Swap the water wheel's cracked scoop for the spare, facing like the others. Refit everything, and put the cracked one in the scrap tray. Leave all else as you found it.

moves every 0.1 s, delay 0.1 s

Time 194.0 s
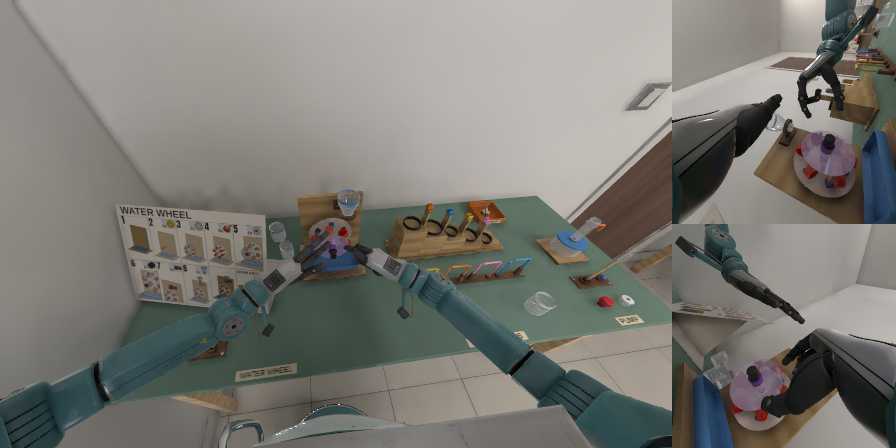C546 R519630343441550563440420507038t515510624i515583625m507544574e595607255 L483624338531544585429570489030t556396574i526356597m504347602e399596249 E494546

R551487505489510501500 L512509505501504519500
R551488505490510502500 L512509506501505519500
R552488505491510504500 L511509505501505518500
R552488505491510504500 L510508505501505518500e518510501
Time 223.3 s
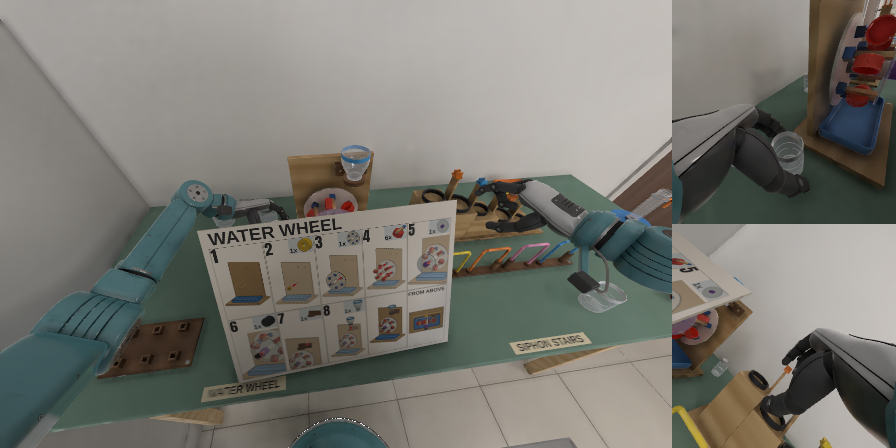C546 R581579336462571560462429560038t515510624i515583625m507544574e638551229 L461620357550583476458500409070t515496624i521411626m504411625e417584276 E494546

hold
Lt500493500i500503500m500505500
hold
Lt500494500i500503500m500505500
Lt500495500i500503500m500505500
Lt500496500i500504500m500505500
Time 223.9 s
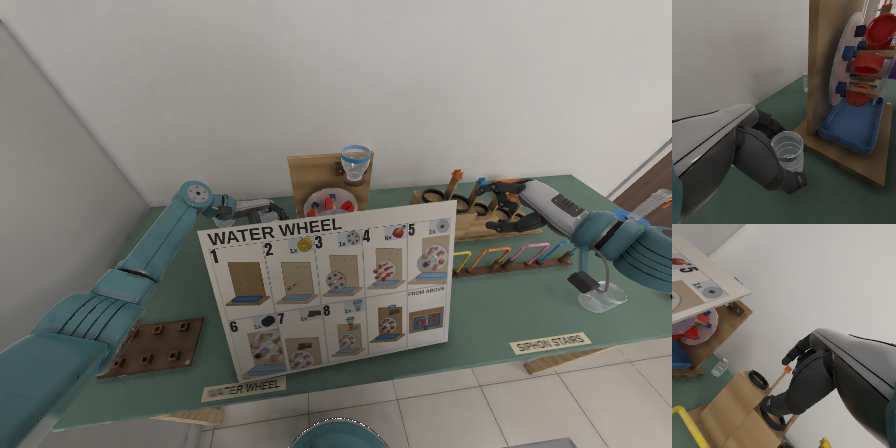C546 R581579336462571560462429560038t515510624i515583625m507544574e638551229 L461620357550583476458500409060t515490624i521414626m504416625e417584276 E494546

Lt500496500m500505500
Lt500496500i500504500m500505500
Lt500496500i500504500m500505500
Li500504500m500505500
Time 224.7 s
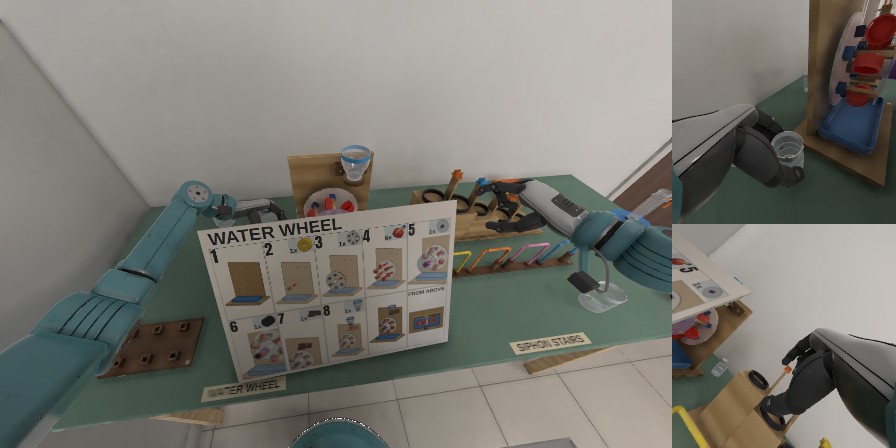C546 R581579336462571560462429560038t515510624i515583625m507544574e638551229 L461620357550583476458500409041t516482624i521424626m504427626e417584276 E494546

Li500506499
Li500506500
Lt500495500i500501500m500502500
Lt500490499i500501500m500503500
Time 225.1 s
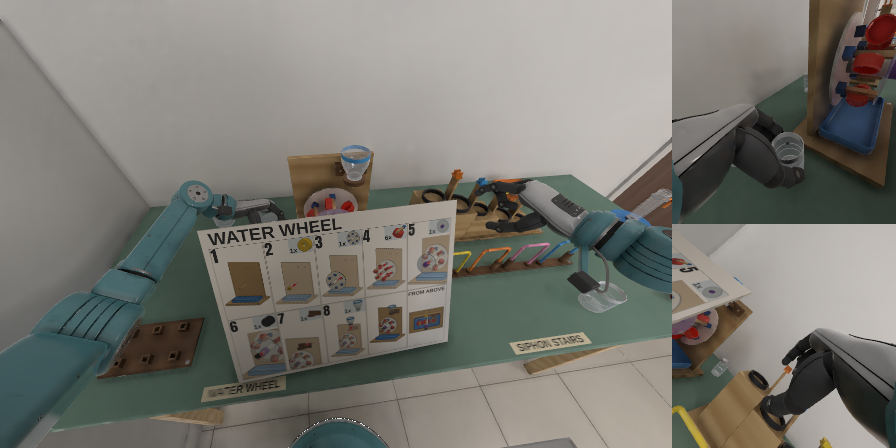C546 R581579336462571560462429560038t515510624i515583625m507544574e638551229 L461620357550583476458500409040t515484624i521430625m504428625e417584276 E494546

Lt500486498i500504499m500504500
Lt500489498i500506498m500504499
Lt500493499i500506499
hold
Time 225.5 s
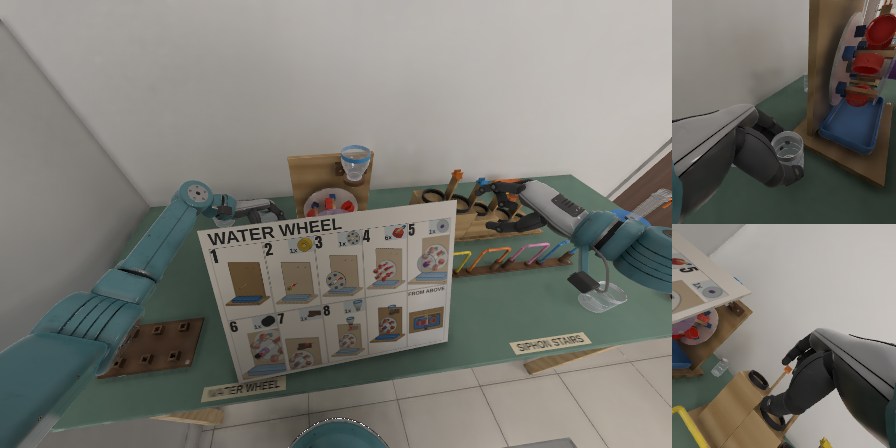C546 R581579336462571560462429560038t515510624i515583625m507544574e638551229 L461620357550583476458500409036t515480624i521429625m504428625e417584276 E494546

Li500505499
hold
hold
L500494498
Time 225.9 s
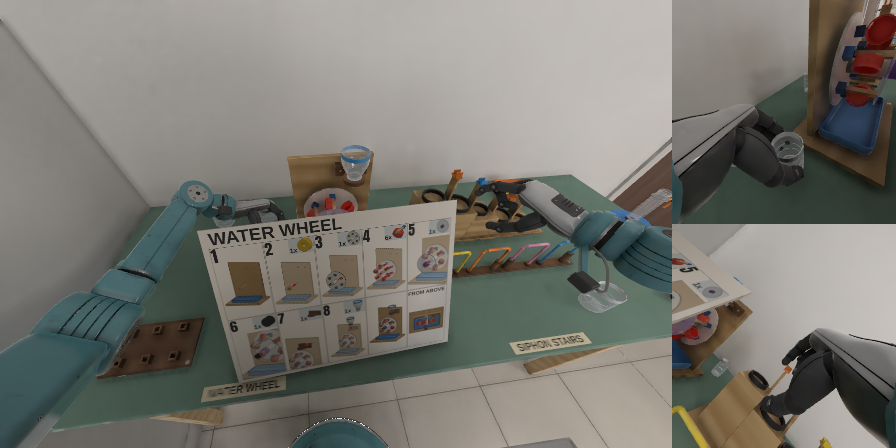C546 R581579336462571560462429560038t515510624i515583625m507544574e638551229 L461620357550583476458500409036t515481624i521430625m504429625e417584276 E494546

L501488494
L501487487
L501490481
L502495477t501491499
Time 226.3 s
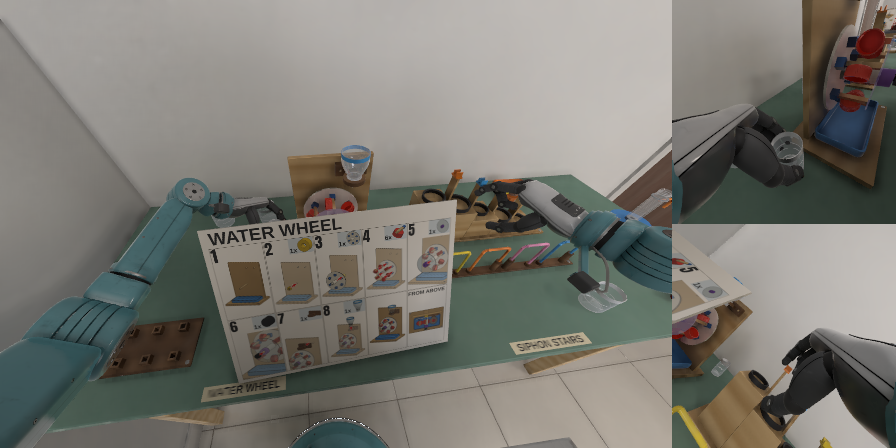C546 R581579336462571560462429560038t515510624i515583625m507544574e638551229 L461616354550583476458500409036t515481624i521430625m504429625e415585274 E494546

L502498476t501490498i499506499m500504499
L502502476t501489498m500505499
L502505477
L502508481
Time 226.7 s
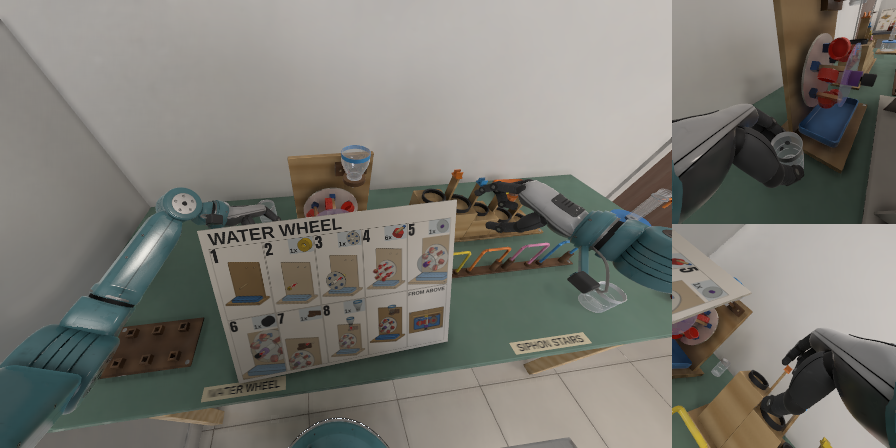C546 R581579336462571560462429560038t515510624i515583625m507544574e638551229 L462615344550583477458500409036t516480624i521430625m504429625e409590266 E494546

L501510487t500491499m501504499
L501510493t500493499i500504499m501503499
L500509497
L500506498
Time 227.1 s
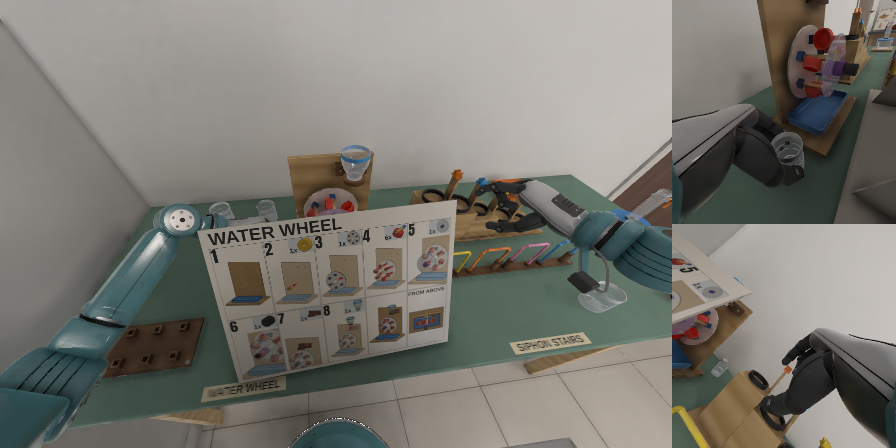C546 R581579336462571560462429560038t515510624i515583625m507544574e638551229 L463619338550583477458500409036t516481624i521430625m504429625e407593260 E494546

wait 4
Lt500494499i500503499
L500501500t500498500i500501500m500501500
Lt500501500i500499500m500499500
Lt500501500i500499500
Lt500502500i500498500m500498500
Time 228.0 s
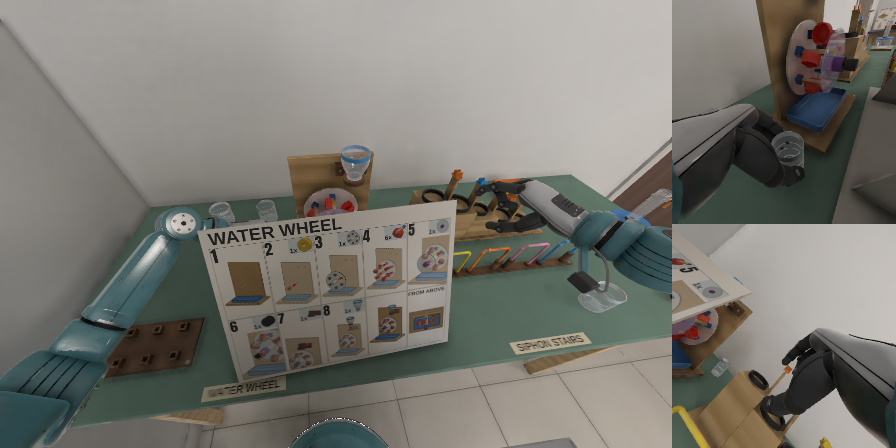C546 R581579336462571560462429560038t515510624i515583625m507544574e638551229 L463620338550583476458500409039t516482624i521428625m504428625e407594260 E494546

Lt500502500i500498500m500497500
Lt500505500i500493500m500493500
Lt500510500i500488500m500488500
Lt499509500i500488500m500488500
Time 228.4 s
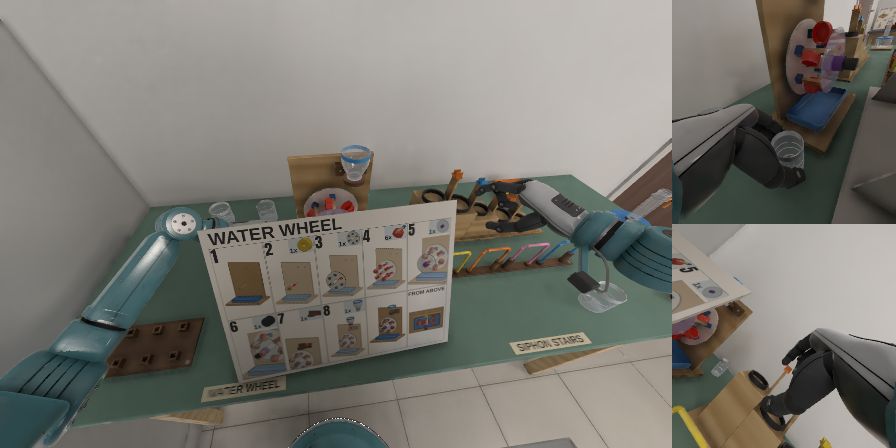C546 R581579336462571560462429560038t515510624i515583625m507544574e638551229 L463620337550583476458500409048t516486624i521423625m504423625e407594260 E494546

L499498501
L496492502
L491485504
L487477506
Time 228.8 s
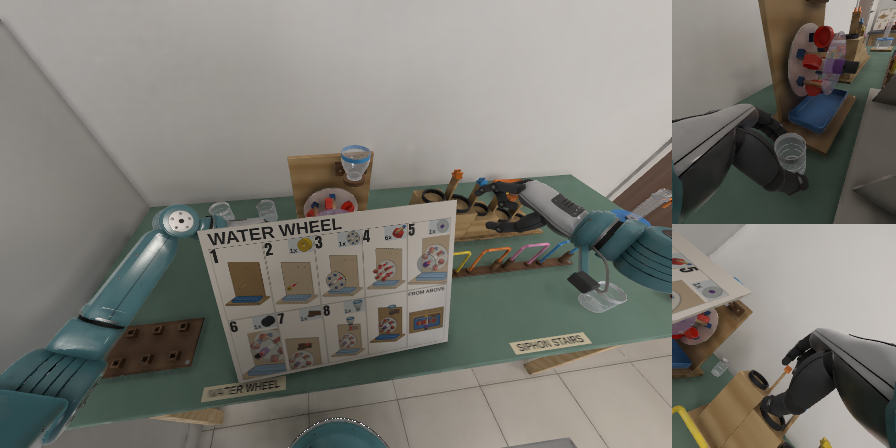C546 R581579336462571560462429560038t515510624i515583625m507544574e638551229 L462618338550583476458500409065t515493624i521413625m504413625e407593260 E494546

L483471507
L478466504
L474463499
L470464493
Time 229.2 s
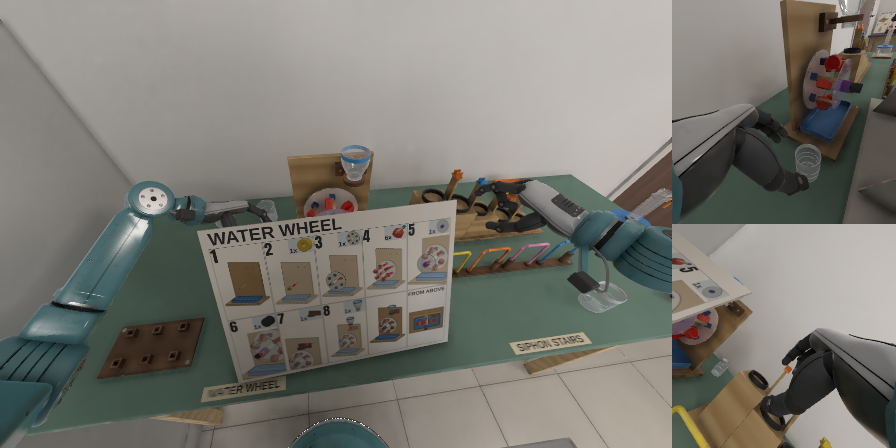C546 R581579336462571560462429560038t515510624i515583625m507544574e638551229 L453605340550583476458500409065t515494624i521413625m504413625e403588263 E494546

L468467489
L468470488
L471473488
L478481490
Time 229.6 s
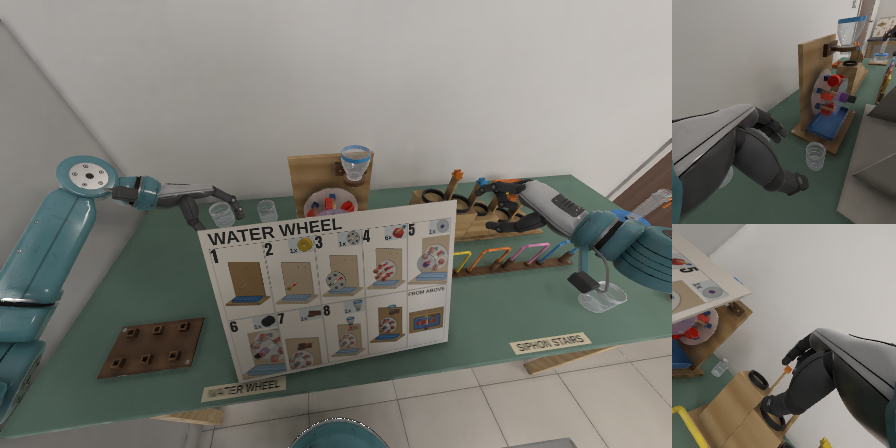C546 R581579336462571560462429560038t515510624i515583625m507544574e638551229 L440591335550583477458500409066t515494624i521413625m504413625e395581261 E494546

L486488494
L493494498
hold
L500500500
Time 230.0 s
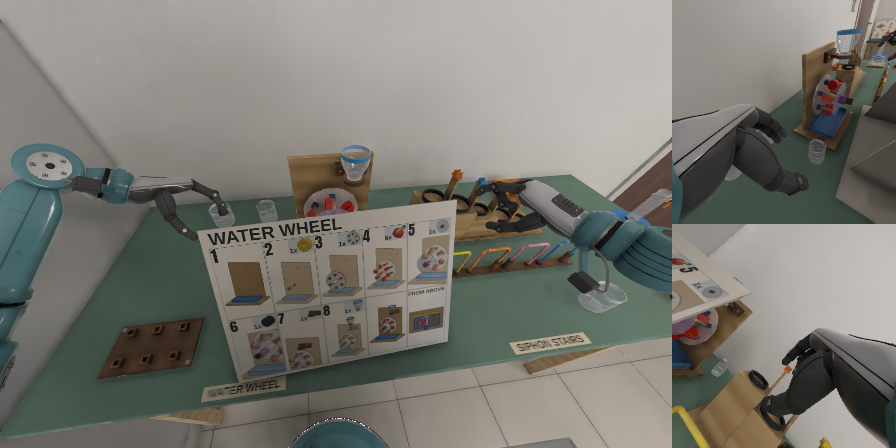C546 R581579336462571560462429560038t515510624i515583625m507544574e638551229 L434586333550583476458500409066t515494624i521413625m504413625e391578259 E494546

hold
hold
hold
hold
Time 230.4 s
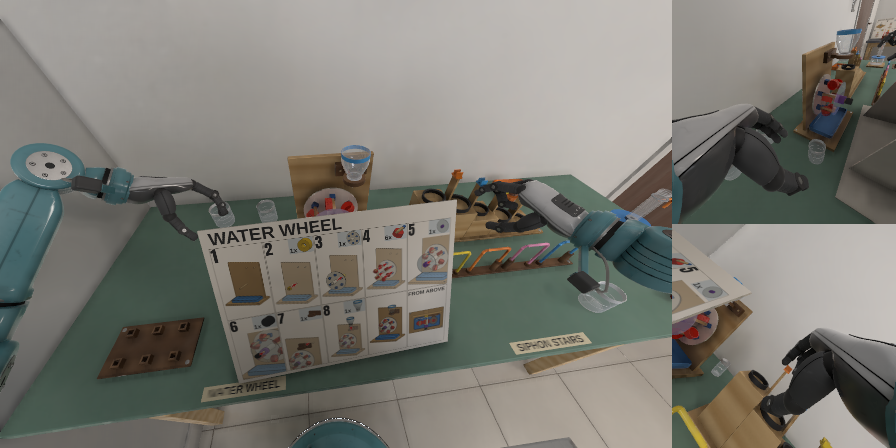C546 R581579336462571560462429560038t515510624i515583625m507544574e638551229 L434586333550583476458500409066t515494624i521413625m504413625e391578259 E494546

hold
hold
hold
hold
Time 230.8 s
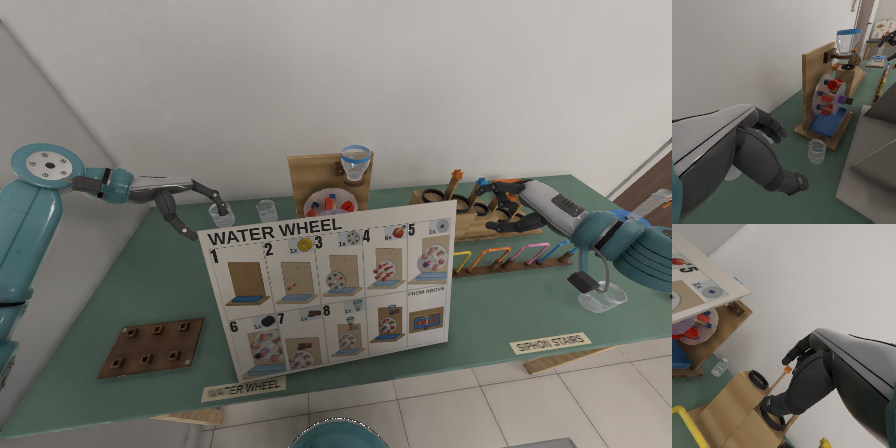C546 R581579336462571560462429560038t515510624i515583625m507544574e638551229 L434586333550583476458500409066t515494624i521413625m504413625e391578259 E494546

done
